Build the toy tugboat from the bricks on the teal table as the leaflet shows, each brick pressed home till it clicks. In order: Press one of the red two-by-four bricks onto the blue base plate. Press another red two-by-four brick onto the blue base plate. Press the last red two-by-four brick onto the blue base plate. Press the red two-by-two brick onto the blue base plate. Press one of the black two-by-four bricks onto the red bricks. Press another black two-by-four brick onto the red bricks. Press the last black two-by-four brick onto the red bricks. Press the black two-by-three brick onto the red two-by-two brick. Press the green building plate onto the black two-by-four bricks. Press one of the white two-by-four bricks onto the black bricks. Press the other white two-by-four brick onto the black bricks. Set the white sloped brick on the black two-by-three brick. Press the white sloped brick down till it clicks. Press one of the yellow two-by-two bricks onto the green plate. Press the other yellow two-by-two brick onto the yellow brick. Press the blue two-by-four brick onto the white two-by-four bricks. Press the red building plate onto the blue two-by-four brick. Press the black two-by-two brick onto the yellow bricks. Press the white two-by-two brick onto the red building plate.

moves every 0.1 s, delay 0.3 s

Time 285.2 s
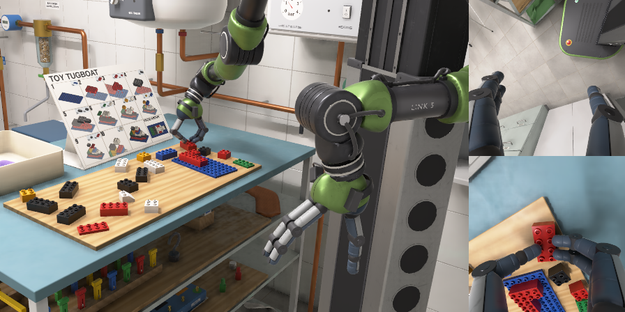C519 R468624642500600500585500553015t500484629i512516630m488516630e506535576 L536597416473596492592528526126t500575645i512426647m488426647e615523440

R500493499
R502484496500499500500
R505474489500498500500t500508496i500494497m500494497
R512471475500495500500t500507497i500495498
R521474458500491500500
R528481443500487500500t500508496i500494497
R533489434500485500500t500509495i500493497m500493497
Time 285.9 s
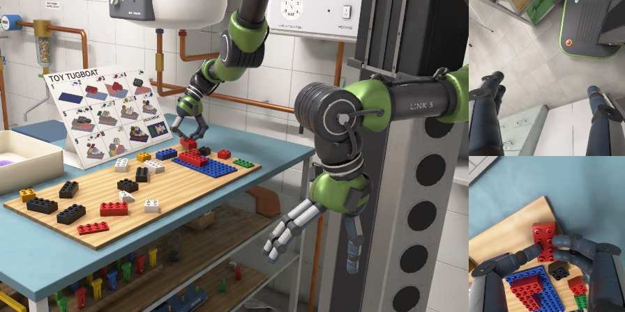C519 R468619641500600500584500554015t500484629i512516630m488516630e508539570 L536597416473596492592528526126t500575645i512426647m488426647e615523441

R533495433500485500500t500510494m500493496
R530499439500487500500m500492496
R524502452500490500500
R516504468499493499500
R508505482
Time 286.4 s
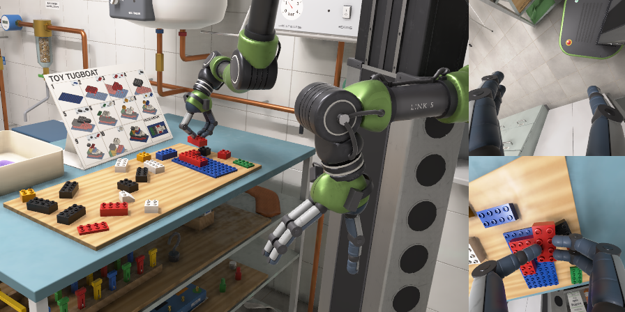C519 R479613618499600501573500568014t500484629i512516630m488516630e516548545 L536597416473596492592528526126t500575645i512426647m488426647e615523440

Rt500507496i500495497m500495497
hold
hold
hold
hold
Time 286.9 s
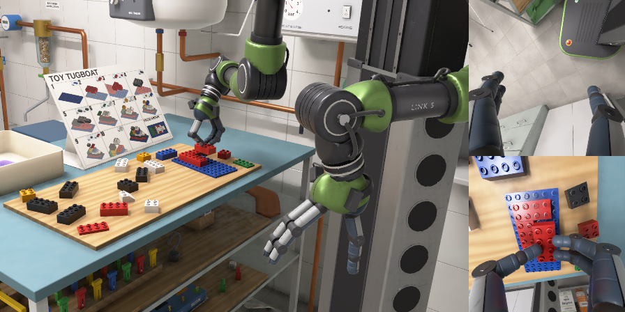C519 R484615607500600500567500574015t500484629i512516630m488516630e519549538 L536597416473596492592528526126t500575645i512426647m488426647e615523440

hold
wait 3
R501503499499499501500
R501507499
R501510499499499501500
R500510500
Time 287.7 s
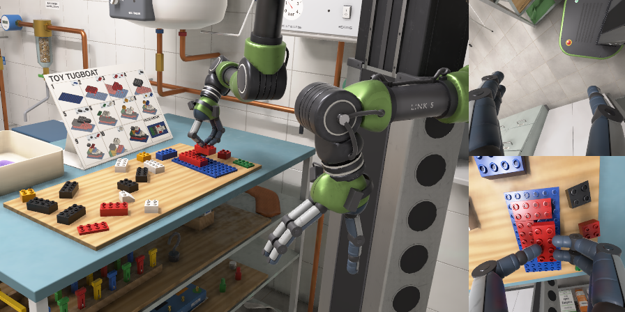C519 R484615607500600500567500574015t500484629i512516630m488516630e519549538 L536597416473596492592528526126t500575645i512426647m488426647e615523440

R499509499
R498508499
R498508498
R499507499
R500506499
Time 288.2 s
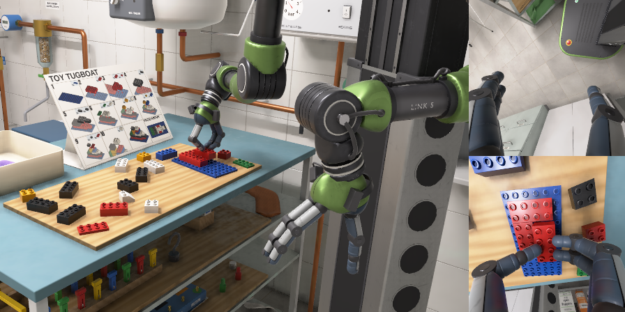C519 R484619607499600499567502575015t500484629i512516630m488516630e518549539 L536597416473596492592528526126t500575645i512426647m488426647e615523440

R500505499
R500504500
R499503501
R499505500
R500508499i500494498m500494498
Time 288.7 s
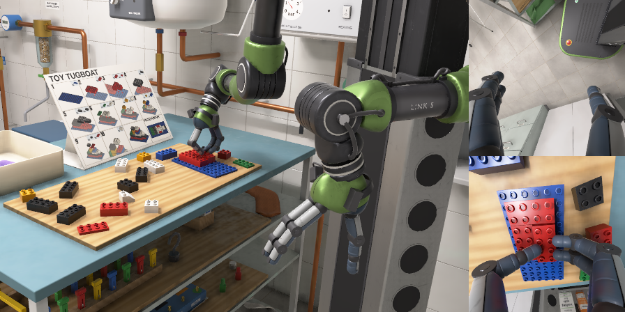C519 R483622607499600499567502575015t500484629i512516630m488516630e518549539 L536597416473596492592528526126t500575645i512426647m488426647e615523440

R500512499t500508496i500493497
R500515499t500509496m500493497
R500515499i500492497
R500513500t500510495i500492497m500492497
hold
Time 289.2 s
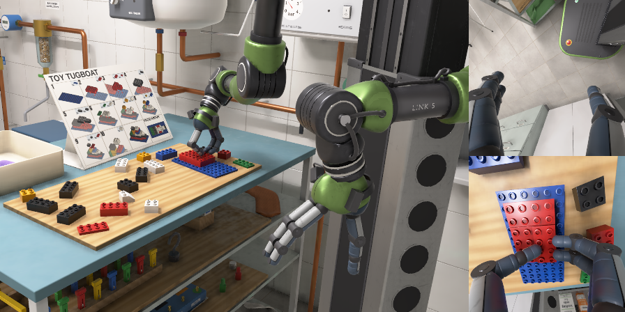C519 R483623607499600499567502575015t500484628i512516630m488516630e518549540 L536597416473596492592528526126t500575645i512426647m488426647e615523440

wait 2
R500507499t500507498i500494499m500494499
R500503499t500503500i500498500m500498500
R500500499t500499500i500501500m500501500
R500498500
R500497500
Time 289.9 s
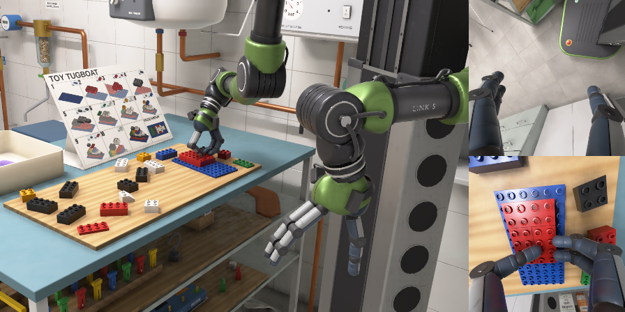C519 R483623607499600499566502575015t500484627i512516630m488516629e518549540 L536598416473596492592528526126t500575645i512426647m488426647e615523440

R500496499
R500492498
R498489494500499500500
R492488483500497500500t500499501i500501501m500501501
R486488469500493500500t500498502
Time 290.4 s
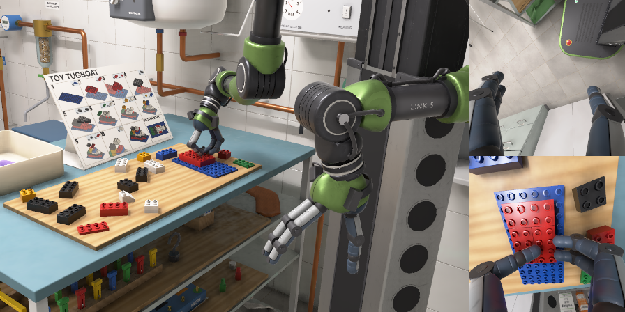C519 R483623607499600499567502575017t500483627i512517629m488517629e518549539 L536597416473596492592528526126t500575645i512426647m488426647e615523440

R477491451500489500500m500502501
R471494437500485500500i500501500
R466497428500482501500i500501500
R465498423500479501500t500499500
R464499422500477501500
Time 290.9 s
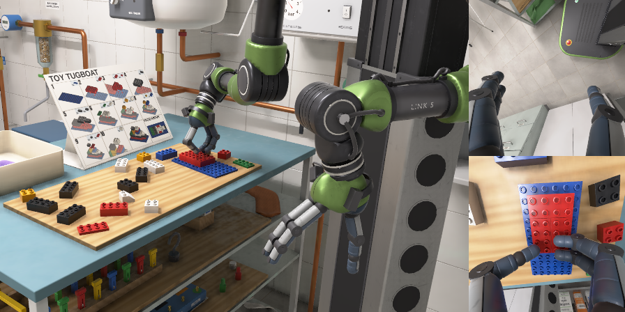C519 R478618596499600499560501580019t500481629i512518630m488518630e520550530 L536597416473596492592528526126t500575645i512426647m488426647e615523440

R464499421500475500500
R463499421500475500500
R463499421500474501500
R463499421499475501500
R463499421499475501500
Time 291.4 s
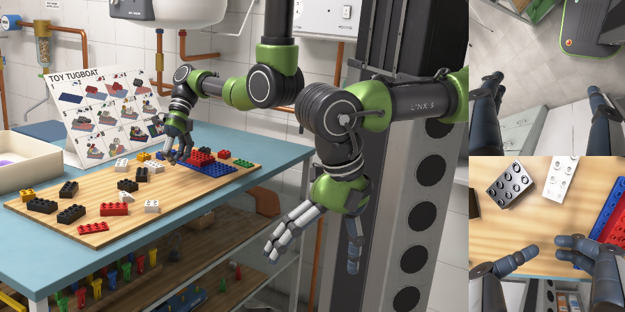C519 R462618566500600500533500594021t500480629i512519630m488519630e527549522 L536597416473596492592528526126t500575645i512426647m488426647e615523440

R463499421499477500500
R464499423499478500500
R467499429499482500500
R471499438499485501500
R478499453498489501500
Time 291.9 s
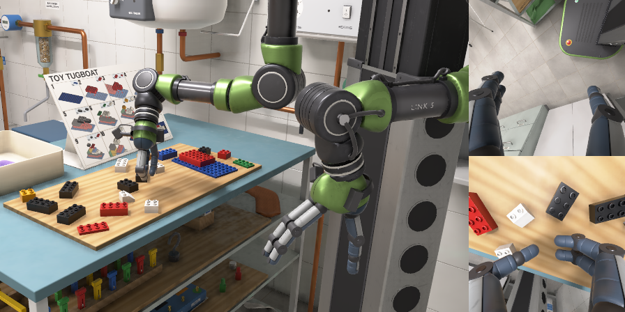C519 R446617535501600501499499600021t500480629i512519630m488519630e525550526 L536597416473596492592528526126t500575645i512426647m488426647e615523440

R485499468498493501500
R492499482
hold
hold
R499500499500500500500
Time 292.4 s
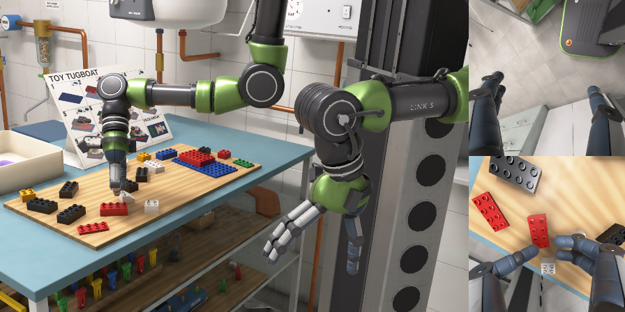C519 R435617515500600500482500598021t500480629i512519630m488519630e517550527 L536597416473596492592528526126t500575645i512426647m488426647e615523440

hold
R500500500
hold
hold
R500506500
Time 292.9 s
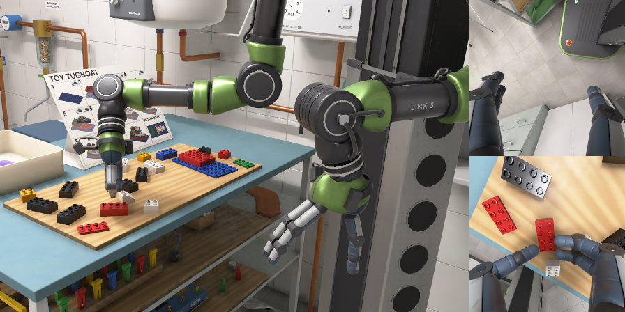C519 R435617513500600500481500598021t500480629i512519630m488519630e517550527 L536597416473596492592528526126t500575645i512426647m488426647e615523440

R500512500500499500500
R500516500
R500517500
R501514500
R501511500t500503500i500496500m500496500
R501507500t500504500i500495500m500495500
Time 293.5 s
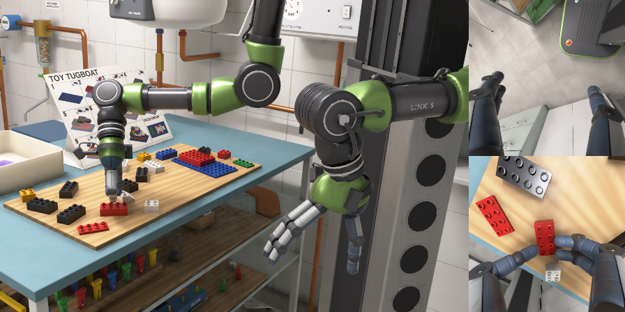C519 R435622513500600500480500598021t500480629i512519630m488519630e516550527 L536597416473596492592528526126t500575645i512426647m488426647e615523440

Rt500504500
Rt500504500i500495500m500495500
Rt500501500i500499500m500499500
Rt500504498i500496498m500496498
Rt500508495i500494496m500494496
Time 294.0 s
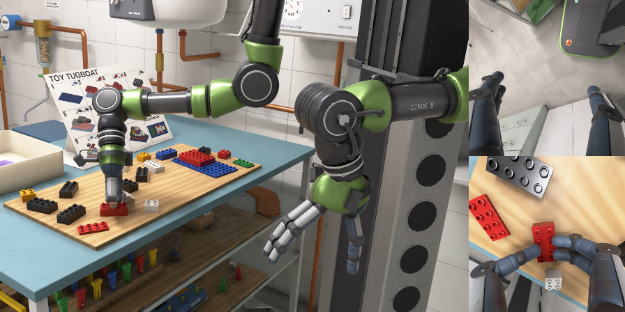C519 R435624514500600500480500598015t500483629i512515631m488515631e515550527 L536597416473596492592528526126t500575645i512426647m488426647e615523440

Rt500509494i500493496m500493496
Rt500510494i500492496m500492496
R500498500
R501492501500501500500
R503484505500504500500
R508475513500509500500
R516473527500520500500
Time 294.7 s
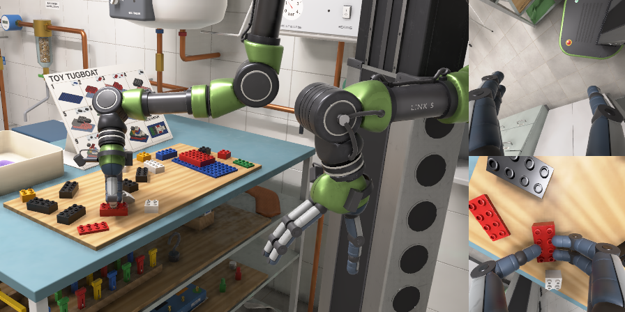C519 R435624514500600500480500598015t500483629i512515631m488515630e515550527 L536597416473596492592528526126t500575645i512426647m488426647e615523440

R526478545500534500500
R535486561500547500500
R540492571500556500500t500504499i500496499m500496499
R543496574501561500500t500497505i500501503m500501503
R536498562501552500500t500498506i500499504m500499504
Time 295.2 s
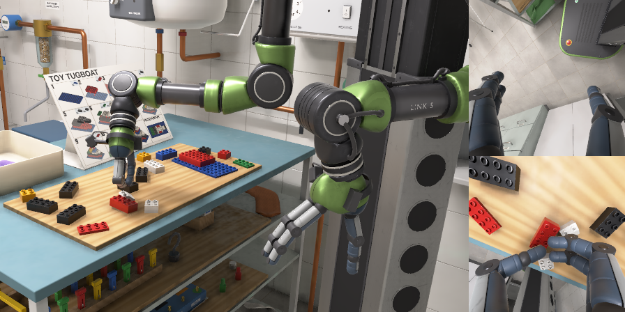C519 R444615529500600499520501598000t500493624i512508627m488508627e528550526 L536597416473596492592528526126t500575645i512426647m488426647e615523440

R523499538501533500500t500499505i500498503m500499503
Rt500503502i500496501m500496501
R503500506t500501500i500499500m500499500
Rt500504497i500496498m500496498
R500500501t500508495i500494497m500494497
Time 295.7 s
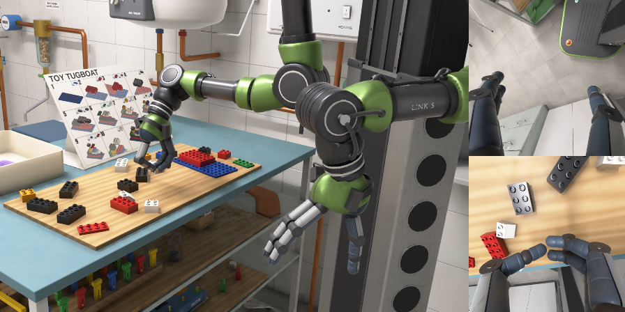C519 R455614547500600499567501574000t500492629i512506631m488506631e540547516 L536597416473596492592528526126t500575645i512426647m488426647e615523440

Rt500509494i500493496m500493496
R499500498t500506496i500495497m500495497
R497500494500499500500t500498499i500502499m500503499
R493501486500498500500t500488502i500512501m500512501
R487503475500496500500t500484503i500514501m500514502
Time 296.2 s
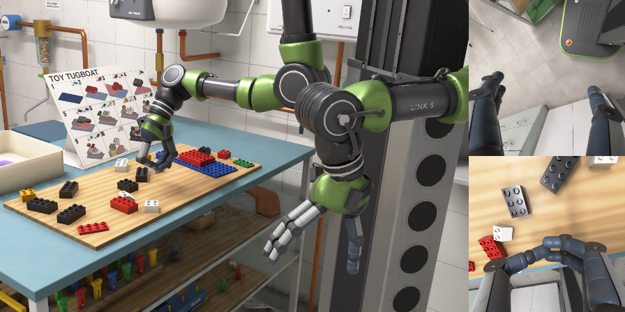C519 R455614547500600500568500573000t500496627i512503629m488503629e540547516 L536597416473596492592528526126t500575645i512426647m488426647e615523440

R481504464500495500500i500513502m500513502
R477505455500494500500t500493501i500508501
R474505450500494500500
R475505450500495500500
R478505455499496500500
